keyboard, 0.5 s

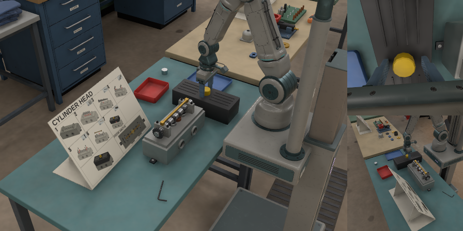R 145 1045 1521, 0 100 0, -55 0 -84, 62. Camera 1144, 0 61 79, 100 0 0

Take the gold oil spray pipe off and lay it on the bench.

> a5 r36 s7 q6
